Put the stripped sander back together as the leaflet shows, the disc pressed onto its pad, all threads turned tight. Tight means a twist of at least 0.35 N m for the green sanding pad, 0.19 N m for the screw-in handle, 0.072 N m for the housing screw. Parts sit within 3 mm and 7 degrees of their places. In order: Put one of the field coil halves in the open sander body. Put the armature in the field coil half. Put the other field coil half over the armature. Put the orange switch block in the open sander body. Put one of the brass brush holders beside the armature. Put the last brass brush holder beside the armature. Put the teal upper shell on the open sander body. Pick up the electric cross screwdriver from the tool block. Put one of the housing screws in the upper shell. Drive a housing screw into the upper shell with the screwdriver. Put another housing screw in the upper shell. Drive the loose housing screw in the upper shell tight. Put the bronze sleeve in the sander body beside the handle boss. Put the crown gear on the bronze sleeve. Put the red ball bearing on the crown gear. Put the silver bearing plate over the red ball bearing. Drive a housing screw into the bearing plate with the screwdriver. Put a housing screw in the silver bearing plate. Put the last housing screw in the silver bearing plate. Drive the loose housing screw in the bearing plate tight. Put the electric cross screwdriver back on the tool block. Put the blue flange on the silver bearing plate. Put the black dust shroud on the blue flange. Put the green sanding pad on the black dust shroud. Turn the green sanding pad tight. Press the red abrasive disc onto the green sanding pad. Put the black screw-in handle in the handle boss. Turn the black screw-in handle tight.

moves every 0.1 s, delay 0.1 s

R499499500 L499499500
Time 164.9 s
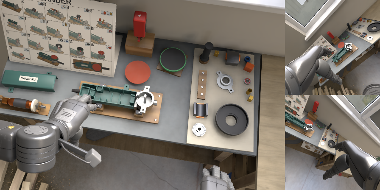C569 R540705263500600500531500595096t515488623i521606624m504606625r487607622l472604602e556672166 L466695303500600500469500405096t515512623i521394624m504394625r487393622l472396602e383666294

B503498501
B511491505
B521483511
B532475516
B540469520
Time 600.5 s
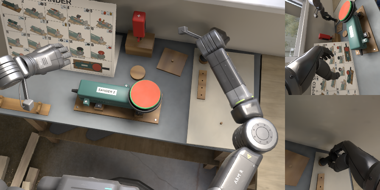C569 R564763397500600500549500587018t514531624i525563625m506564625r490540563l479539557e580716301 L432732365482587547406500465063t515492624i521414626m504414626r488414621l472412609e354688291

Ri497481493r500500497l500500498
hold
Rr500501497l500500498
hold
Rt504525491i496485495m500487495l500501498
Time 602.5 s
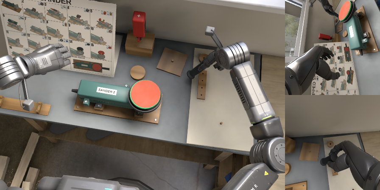C569 R558761377446584492557544569018t515530624i524563626m507563625r490543556l478542551e593720289 L432732365483587547406500465063t515492624i521414626m504414626r488414621l472412609e354688291

R495506477495508518500
R495507477495508518500
R495507477495508517500
R495507477495508517500
R494507477495507518500
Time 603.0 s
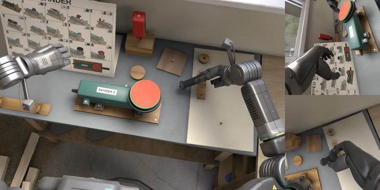C569 R555765366422562495549566557018t515530624i524563626m507563625r490543556l478542551e600726278 L432732365482586547406500465063t515492624i521414626m504414626r488414621l472412609e354688291

R494508477495507518500
R494508477495508518500
R494508476495508518500
R494508476495508518500
R494508476495507517500
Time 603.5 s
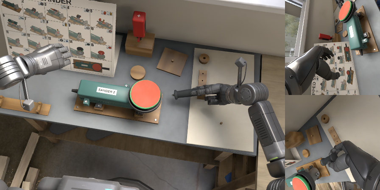C569 R550769353405530504529586542018t515530624i524563626m507563625r490543556l478542551e606733262 L432732365482586547406500465063t515492624i521414626m504414626r488414621l472412609e354687291

R493508477495507517500
R493508477495508518500
R492507477495508517500e506502476
R488505484497505512500e504500484
R484503492498503507500
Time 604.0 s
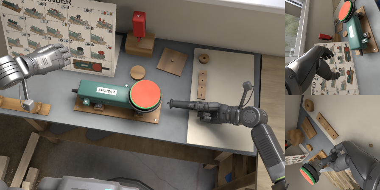C569 R547772343401504515509594533018t515530624i524563626m507563625r490543556l478542551e609735251 L432732365482587547406500465063t515492624i521414626m504414626r488414621l472412609e354688291

R482501498499501504500
R485500501
R491499502
hold
hold
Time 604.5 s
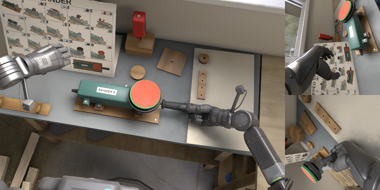C569 R540772342401499517505595531018t515530624i524563626m507563625r490543556l478542551e609736251 L432732365482586547406500465063t515492624i521414626m504414626r488414621l472412609e354688291

hold
R500498499
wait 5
R499500500
hold
hold
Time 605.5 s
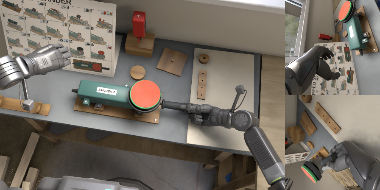C569 R540772342401500516505595532018t515530624i524563626m507563625r490543556l478542551e609736251 L432732365482586547406500465063t515492624i521414626m504414626r488414621l472412609e354688291

hold
R498499499500501499500
R496499498500502499500
R496499499500502499500
R496500499
R495499500
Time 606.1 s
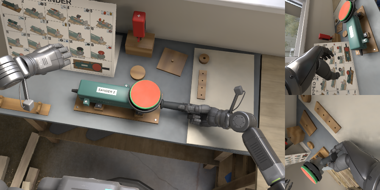C569 R539772342402501518507595531018t515530624i524563626m507563625r490543556l478542551e609736251 L432732365482586547406500465063t515492624i521414626m504414626r488414621l472412609e354688291

R495499500
R496499501
R497499500499500501500
R497500500492500502500
R497500500484500503500
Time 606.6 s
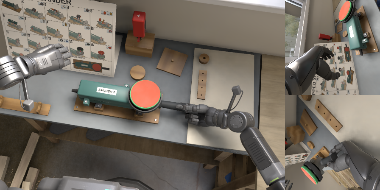C569 R537772343402501519507595531018t515530624i524562626m507563625r490543556l478542551e609736252 L432732365482586547406500465063t515492624i521414626m504414626r488414621l472412609e354688291

R498500500480500503500
R498500500480500503500
R498500500480500503500
R498500500480500503500
R498500500479500503500
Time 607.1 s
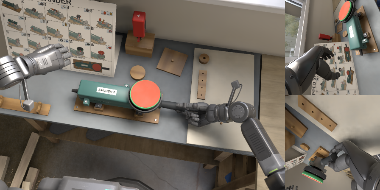C569 R537772343402501519501600500018t515529624i524562626m507563625r490543556l478542551e607736258 L433732365482586547406500465063t515492624i521414626m504414626r488414621l472412609e354688291

R498500500479500504500
R498500500480500504500
R498500500480499503500
R498500500479499503500
R498500500479500503500
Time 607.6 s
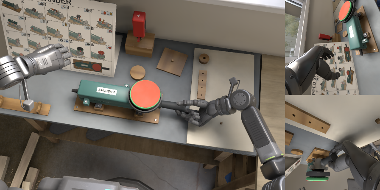C569 R537772343402502518495592461018t514529624i524562626m507563625r490543556l478542551e602737268 L433732365482586547406500465063t515492624i521414626m504414626r488414621l472412609e354688291

R498500499480500503500
R498500499481500503500
R498500500488500502500
hold
hold
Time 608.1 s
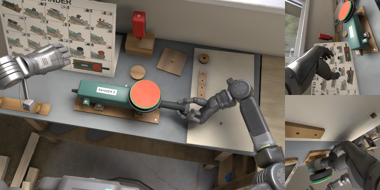C569 R537772343402503517491577437018t514529624i524562626m507563625r490543556l478542551e599738274 L432732365482586547406500465063t515492624i521414626m504414626r488414621l472412609e354688291

Rt505526490i498487495m498488495
Rt502509498i499495499m499496499
Rt500499500i500501500m501500500
Rt500499500i500502500m501502500
Rt500499500i500502500m501502500
R498499499t500499500i500502500m500502500
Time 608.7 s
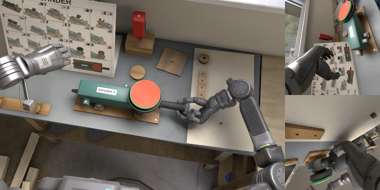C569 R537772343402503517491577436023t513527624i524563626m507565625r490543556l478542551e599738274 L432732365482586547406500465063t515492624i521414626m504414626r488414621l472412609e354688291

Rt501496500i500506500m500506500r500499501l500499501
Rt501490500i500511500m500511500r500500503l500500503
R500499499t501491500m500508500r500499504l500499504
Rt501495500r500497505l501497504e501496501
Rm499501500r500498506l501498505
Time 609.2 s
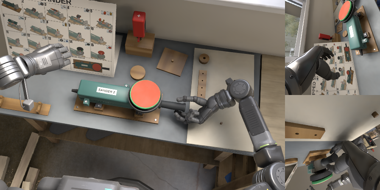C569 R536773343402503517491577436042t514518624i524574626m507575625r490542560l478541554e599738274 L432732365482586547406500465063t515492624i521414626m504414626r488414621l472412609e354688291

Rt501501500
Rt500501500
Rr500500502l501500502
R502499499
R510499497
R518497496
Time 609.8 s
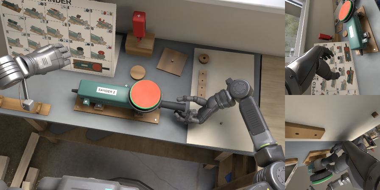C569 R537772343402503517491577436042t515518624i524575626m506575625r490540566l479539560e599737274 L432732365482586547406500465063t515492624i521414626m504414626r488414621l472412609e354688291

R519487496
R515475497500499500500
R508464498503496498500
R502457500506494496500i499495499
R498460501509491494500i499492499
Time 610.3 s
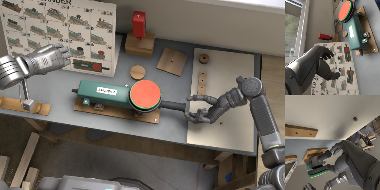C569 R545764341401504515494577437045t515518624i525582626m506575625r490541566l479539560e602733272 L433732365482586547406500465063t515492624i521414626m504414626r488414621l472412609e354688291

R497471501511488492500
R497480501512487491500i500499500
R498486501512487491500i500501500
R499490500512487491500i500501500
R498492500512487491500
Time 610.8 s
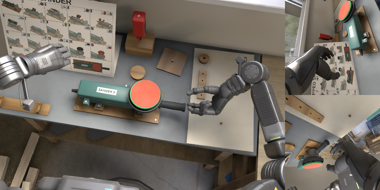C569 R544751341401517497516587454042t515518624i524574625m506575625r490541566l479539560e601725277 L432732365482586547406500465063t515492624i521414626m504414626r488414621l472412609e354688291

R498494500512487491500
R498495500512487491500
R498497500512487491500
R497498500512488491500
R497499499512488491500
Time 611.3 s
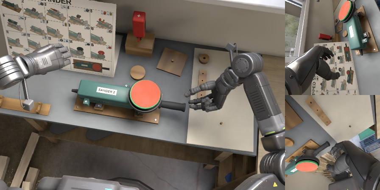C569 R543749341409535480539590480042t515518624i524575625m506575625r490541566l479539560e599721281 L432732365482586547406500465063t515492624i521414626m504414626r488414621l472412609e354688291

R498499499512487491500e500491502
R498500499511487491500
R498500499511488491500
R497502499512488492500
R497502499512487492500
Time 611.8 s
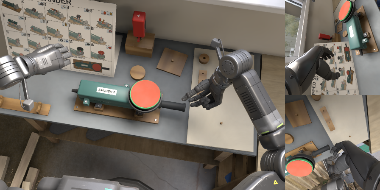C569 R543750341422555469555583510042t515518624i524575625m506575625r490541566l479539560e599718283 L432732365482586547406500465063t515492624i521414626m504414626r488414621l472412609e354688291

R498502499512487491500
R498502499512487491500
R497504499512488491500
R497504498512488491500
R497504498512487491500
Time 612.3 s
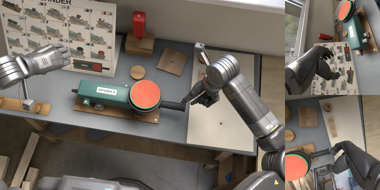C569 R542753341440573467561568541042t515518624i524575625m506575625r490541566l479539560e599717282 L432732365482586547406500465063t515492624i521414626m504414626r488414621l472412609e354688291

R497504498512487491500
R497504498512487491500
R497504497512487491500
R497504497512487491500
R497504497512488492500
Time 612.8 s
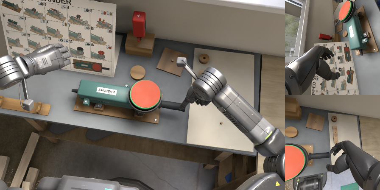C569 R541756341461588473557546568042t515518624i524575625m506575625r490541566l479539560e600717281 L432732365482587547406500465063t515492624i521414626m504414626r488414621l472412609e354688291

R498505497512488492500
R498505497512487491500
R497505497512487491500
R497504498512487491500e504499494
R498505498512487491500
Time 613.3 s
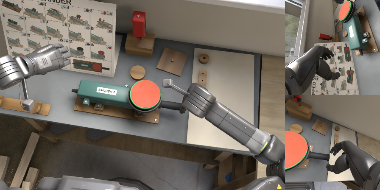C569 R540760340482598488542518589042t515518624i524575625m506575625r490540566l479539560e602717277 L432732365482586547406500465063t515492624i521414626m504414626r488414621l472412609e354688291

R498505497511488491500
R497506496511488492500
R498505497512488492500
R498504497510489493500
R499503497507492495500
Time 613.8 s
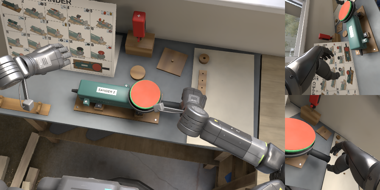C569 R540763340499600507522493597042t515518624i524575625m506575625r490540566l479539560e605719273 L432732365482586547406500465063t515492624i521414626m504414626r488414621l472412609e354688291

R500501498504496497500
R500500499
hold
hold
hold
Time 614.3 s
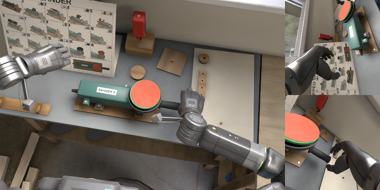C569 R539763340502599512516488598042t515518624i524575625m506575625r490540566l479539560e605720272 L432732365482586547406500465063t515492624i521414626m504414626r488414621l472412609e354688291

Rt516506500i501511500m500505501r500499501
Rt541527492i502533496m500521503r500498515l500499504
Rt552549477i503556482m500547498r497523547l496507528
Rt537563461i502551476m499561485r492575548l487539544
Rt501563456i501535476m498549480r493605513l478575526
Rt488542469l483575498
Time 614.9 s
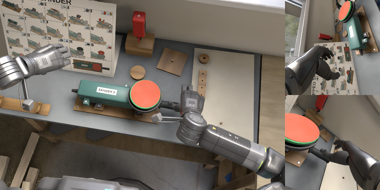C569 R539763340502599512517488598047t570562605i527627612m506620625r487561613l476546589e605720273 L432732365482586547406500465063t515492624i521414626m504414626r488414621l472412609e354688291

Ri500507493m499511491l496548482
Rt494505497m500508492r500509491l500516488
Rt496501500m500507494l501505495 B499500500
Rt498501500 B493500500
Rm500501498 B484500500
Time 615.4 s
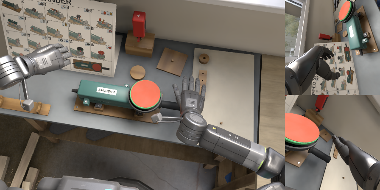C569 R539763340502599512517488598030t557603575i527643597m504652604r483644598l460621587e605720272 L432732365482586547406500465063t515492624i521414626m504414626r488414621l472412609e354688291

Rm500501499 B481500500
Rt499500500m500502497 B487500500
R500499499t501500500m500502498
Rt499500500m500502497
hold
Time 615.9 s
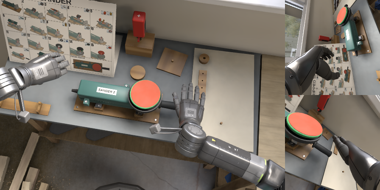C569 R538762332502599513517487598030t556604574i527643597m504653603r483645597l460622585e604720266 L431731357483586548406501465063t515492624i521414626m504414626r488414621l472412609e353688284

Rt499500500m500501499
Rm500499501
hold
Rm500499501
hold
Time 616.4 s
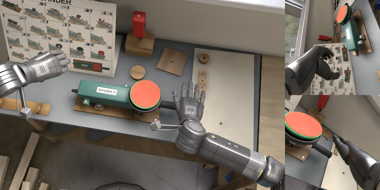C569 R538763334502599512517488598030t555604574i527643597m504654602r483645597l460622585e604720266 L431732359482586547406500465063t515492624i521414626m504414626r488414621l472412609e353688285

hold
R496506498
R491514495
R487521492
R487524490
